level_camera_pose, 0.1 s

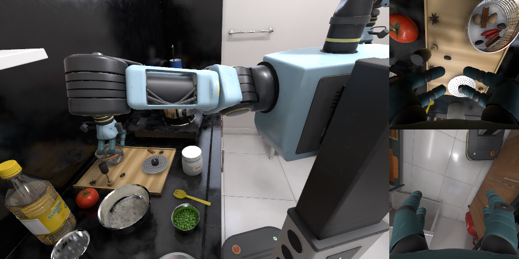R 649 198 791, 0 100 0, -98 0 -22, 112, tips 19 -66 131, 19 66 131, -19 66 131, -19 -66 131. L -317 418 524, 0 100 0, -1 0 100, 26, tips 19 21 109, 19 -21 109, -19 -21 109, -19 21 109. Base. Camera 535, -3 54 84, 100 5 0
R662549448500600500402500478112t500500500i500500500m500500500r500500500 L421605381500600500499500600026t500500500i500500500m500500500r500500500 B500500500

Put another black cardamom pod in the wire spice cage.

L421604381500600500542500591026i500499499m500500499r500500499
